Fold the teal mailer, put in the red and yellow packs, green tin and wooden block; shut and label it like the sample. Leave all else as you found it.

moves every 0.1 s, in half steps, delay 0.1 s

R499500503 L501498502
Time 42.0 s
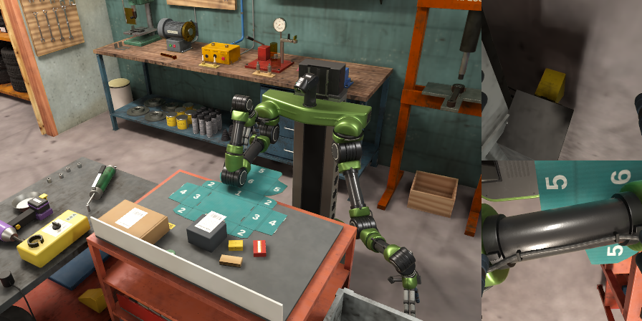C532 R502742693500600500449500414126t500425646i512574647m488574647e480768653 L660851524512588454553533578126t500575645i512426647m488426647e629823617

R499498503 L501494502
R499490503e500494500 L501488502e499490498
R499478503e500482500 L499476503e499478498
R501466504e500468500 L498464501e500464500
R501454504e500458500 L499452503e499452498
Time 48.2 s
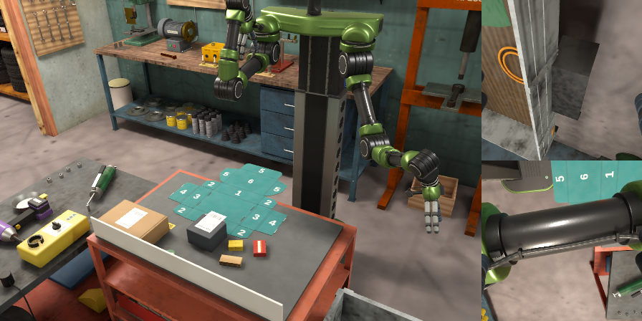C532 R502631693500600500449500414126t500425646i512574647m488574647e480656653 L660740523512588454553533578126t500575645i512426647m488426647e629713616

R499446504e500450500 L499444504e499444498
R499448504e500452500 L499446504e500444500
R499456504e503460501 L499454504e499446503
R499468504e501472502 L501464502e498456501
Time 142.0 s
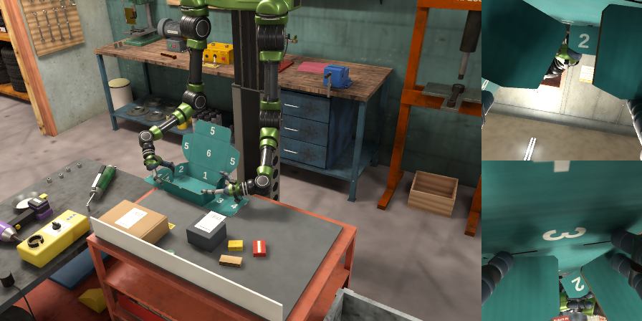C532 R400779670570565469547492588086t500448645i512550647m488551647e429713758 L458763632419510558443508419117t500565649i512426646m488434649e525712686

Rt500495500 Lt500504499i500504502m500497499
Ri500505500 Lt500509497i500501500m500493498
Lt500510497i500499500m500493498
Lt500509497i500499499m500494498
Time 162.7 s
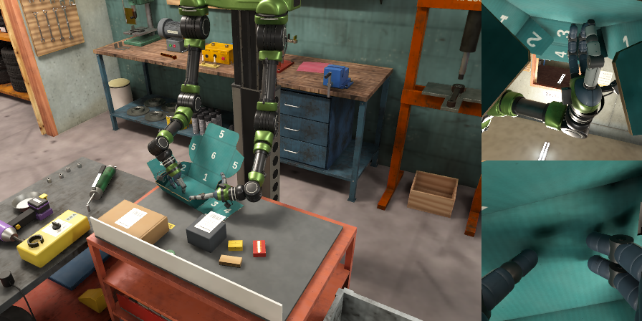C532 R415779648513598516436496577043t500470645i512529647m488530647e425706731 L449764628427511567433506426126t500600629i512398629m488402632e520708671

L500510500505500496500
hold
Rt500488502i500502500 L502508499
hold
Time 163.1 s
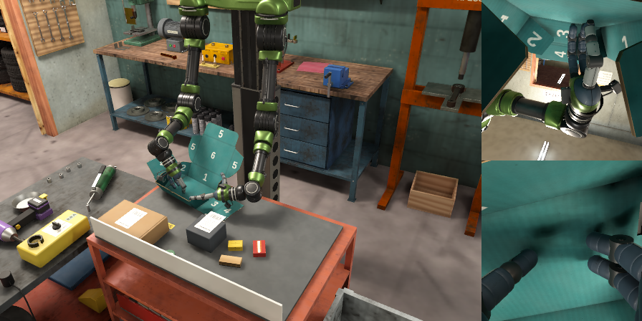C532 R415779648513598516436496577043t500470645i512529647m488530647e425706731 L449764627427511567433506426126t500600629i512398629m488402632e520708671

Lt500496503i500505503m500502501
hold
Rt500488502 L500510500505500496500t500496503i500504503m500502501
Li500501501m500501501
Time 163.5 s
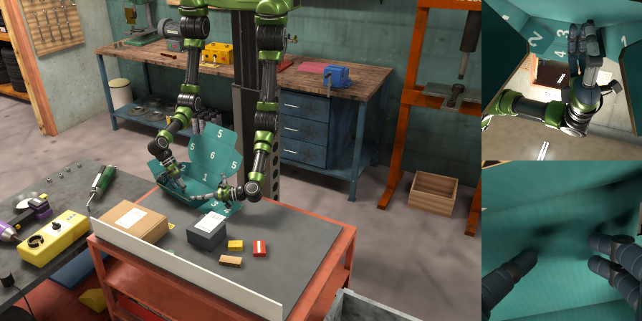C532 R415779648513598516436496577043t500470645i512530646m488530647e425706731 L449764627427511567433506426126t500599630i512401631m488404633e520708671

Rt500487502 Lt500495504i500502502m500503502
hold
hold
L501512502507500496500
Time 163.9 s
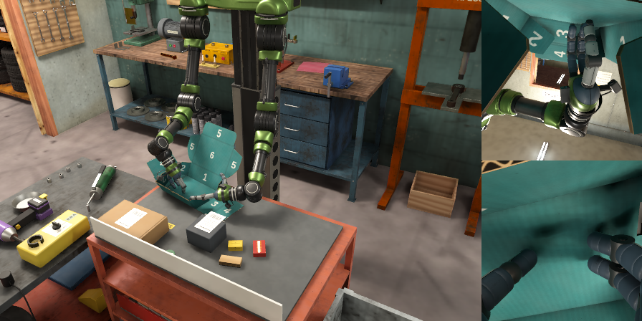C532 R415779648513598516436496577044t500469645i512530646m488530647e425706731 L449764626427511567433507426126t500597632i512401631m488406634e520708670

Li500504503m500501501
Rt500487502
Lt500496502i500505503m500502501
Lt500495503i500505503m500503501
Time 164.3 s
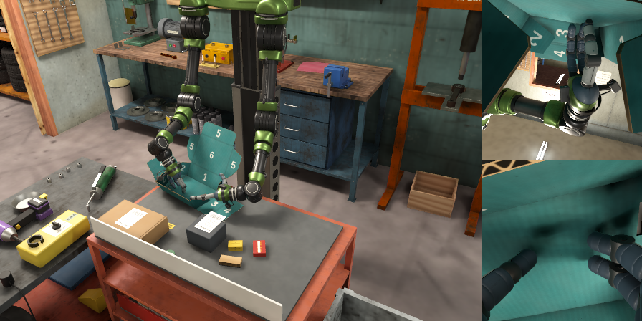C532 R415779648513598516436496577044t500469645i512530646m488530647e425706731 L449764626427511567433507426126t500596632i512402632m488407635e520708670

Lt500494504i500505503m500503502
Rt500487502 L499514504507500496500t500493504i500508504m500504501
Lt500492505i500508505m500504502
L497516505t500490506i500510506m500506503
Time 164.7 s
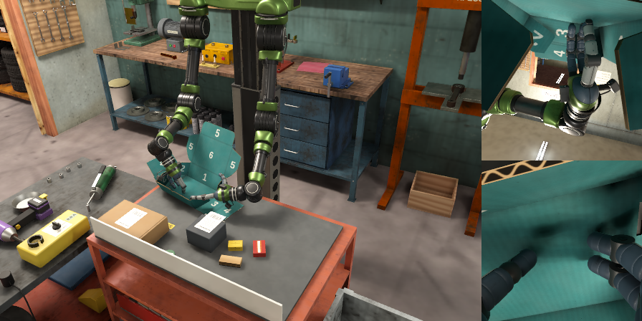C532 R414779648513598516436496577044t500469645i512530646m488530647e425706731 L449763626427511567433507426126t500593634i512405634m488410637e520708670

Rt500486502 Lt500490505i500509505m500505503
L497518505506502494500t500490505i500510505m500506503
Lt500490505i500510505m500506503
L498520507508502493500t500491505i500509505
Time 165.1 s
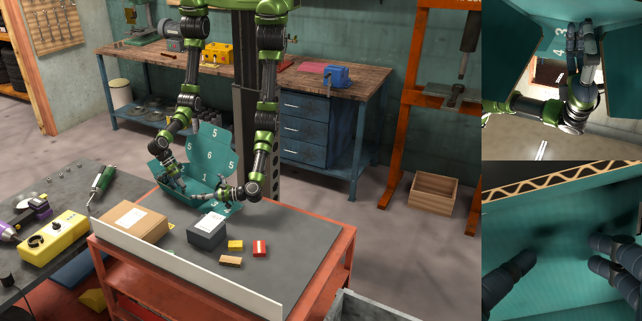C532 R414779648513598516436496577044t500469645i512530646m488530647e425706731 L449763626426511567434507426126t500586638i512411637m488416640e520707670

Lt500491505i500508505m500504502
Ri500501501 Lt500491504i500509504m500504502
Lt500491504i500509504m500505502
Lt500478510i500523511m500520509
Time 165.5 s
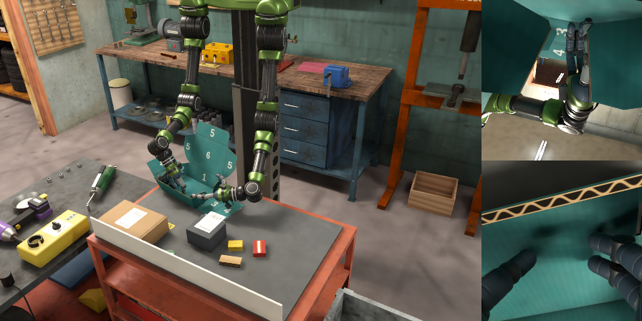C532 R414779648513598516436496577045t500469645i512531647m488530647e425706731 L449763626427511567433508426126t500580641i512416640m488421642e519707670

Lt500476509i500524511m500520508
Lt500479507i500523509m500518507
Lt500483501i500520504m500514502
Ri500501500 Lt500488500i500515502m500510501
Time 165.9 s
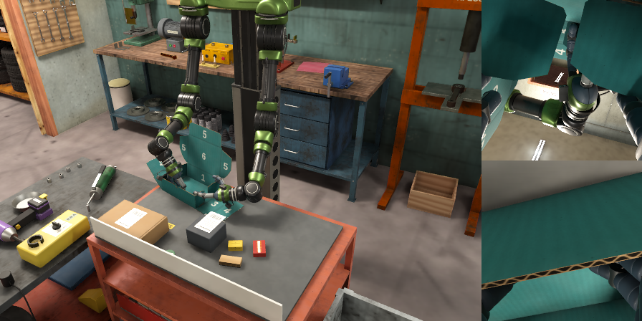C532 R414779648513598516436496577045t500469645i512530647m488530647e425706731 L449764626427510567433510426104t500558650i512435649m488440650e519707669

Lt500489500m500508500
Lt500489499i500510500m500508499
Lt500489499i500511500m500508499
R501518504505500503500 Lt500489498i500513499m500508499
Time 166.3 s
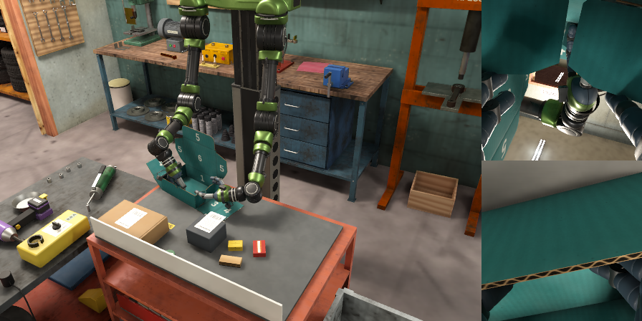C532 R414779648513598516436496577045t500469645i512530647m488530647e425706731 L449764626427510568433510426083t500548650i512445650m488451651e519707669

R501504502503500501500 Lt500487497i500515498m500509498
R500478500501500502500 Lt500486495i500518497m500511497
R498436501 Lt500482494i500523496m500515496
R494396506501500502500i500501500m500501500 Lt500491496i500516497m500507497
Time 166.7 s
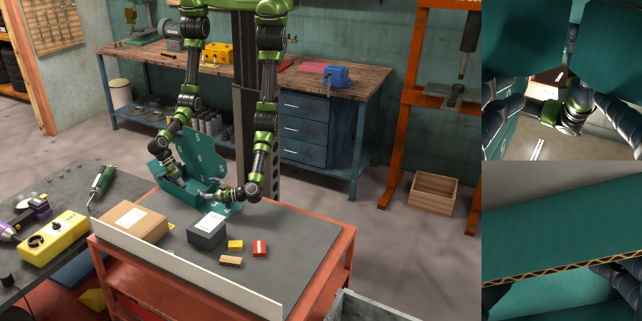C532 R414779648513598516436496577051t500462647i512531647m488530647e425707732 L449764626427510568433512427061t500535647i512453648m488462648e519707669

R485366519t500507499 L502512506t500503500i500508499m500497499
R468370546503510495500t500510498 Lt500513502i500502500m500490501
R442392575509528482500t500510498m500501500 Lt500515502i500499500m500488501
R417422608513550469500t500506499 Lt500515501i500498500m500490500
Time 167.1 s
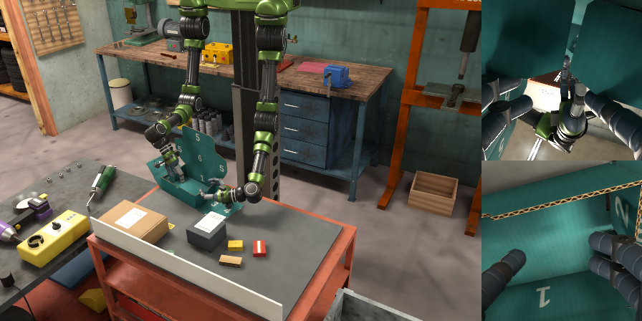C532 R412761650512598515436496577053t500461647i512532647m488531647e426708736 L449764626427510568433513427051t500530644i512457647m488465646e519707670

R396448634516566459500 Lt500515501i500497500m500492500
R386464650520574456500 Lt500514501i500496500m500494500
R384474657519576454500 Lt500513501i500496500
R393488652520574456500 Lt500513500i500496500m500497500
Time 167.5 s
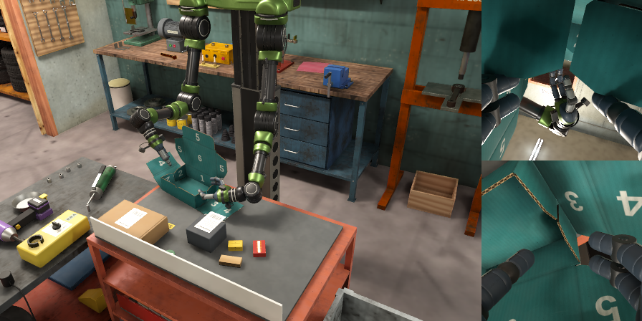C532 R398750669535592514463500593047t500467646i512532647m488531647e423710746 L449764626427510568433512427064t500536645i512455647m488455647e519707670

R407508637518570458500
R428536611518562463500t500499500i500501500m500501500 Lt500512500i500496500m500498500
R451568585515554468500
R474584557512546473500 Lt500511500
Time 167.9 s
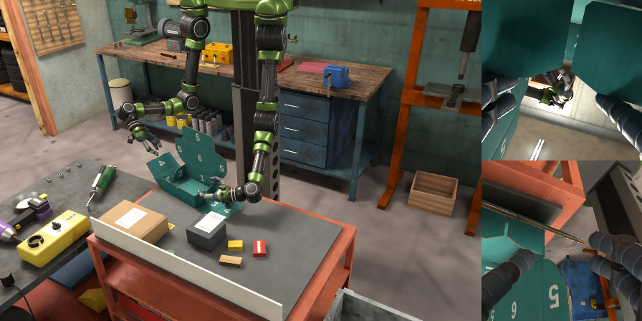C532 R383749691560580504501495600047t500467646i512532647m488532647e421712755 L449764626427510568433511427068t500539646i512455647m488452647e519707669

R495584531510536478500m500501500 Lm500499500
R513564506508526485500 Lt500511500i500496500
R529538485
R534516475
